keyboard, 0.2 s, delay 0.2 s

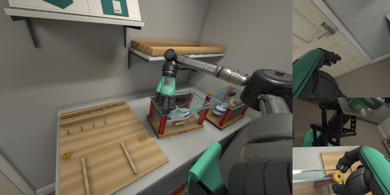R 117 313 432, 1 100 0, -20 0 -98, 28, tips 15 25 124, 24 68 125, 6 68 125, -10 40 66, -21 39 60. L -469 120 7, 0 100 0, 66 0 -75, 96, tips 15 12 123, 21 -106 124, 4 -106 125, -13 -107 122, -28 -104 102. Base. Head -42 26. Camera 491, 5 52 85, 100 -9 0

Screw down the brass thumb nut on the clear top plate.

R> f1 q14
